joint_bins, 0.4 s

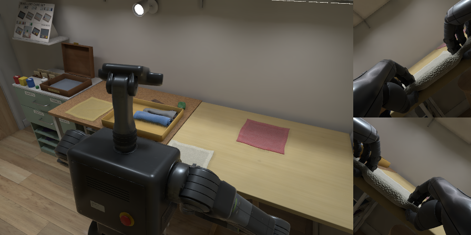R joints 34 46 -88 132 -54 -73 90, 381 -78 764, 68 17 -71, 69 17 70, 7, tips 16 39 122, 21 61 125, 4 60 125, -12 57 122, -28 57 110. L joints 37 42 -91 131 -53 -75 90, 382 59 762, 67 -18 -72, -70 17 -70, 10, tips 16 -41 121, 21 -64 125, 4 -68 125, -12 -65 121, -28 -65 110. Torso joints 206. Base. Camera -392 -356 1602, 77 35 -54, 41 -91 -1

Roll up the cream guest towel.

129 128 130 129 131 128 126 1 128 128 128 128 128 128 128 128 128 128 128 128 128 128 128 129 127 130 130 131 128 125 0 128 127 128 128 128 128 128 129 128 128 128 128 128 129 128 128 128 128 128
